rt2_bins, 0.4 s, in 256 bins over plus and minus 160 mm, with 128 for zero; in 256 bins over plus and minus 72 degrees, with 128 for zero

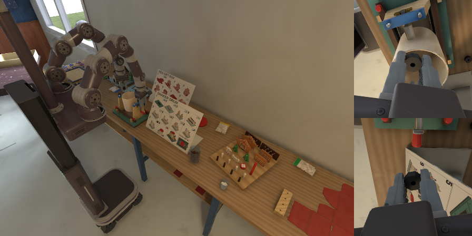R 437 -121 203, -1 -1 -100, 98 21 -1, 22. L 447 111 241, -1 0 -100, 89 -46 -1, 22. Base. Camera -209 -1006 993, 57 49 -65, 66 -76 0

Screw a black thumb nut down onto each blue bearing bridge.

0 140 177 135 129 128 193 254 132 144 120 128 128 195 254 128 128 128
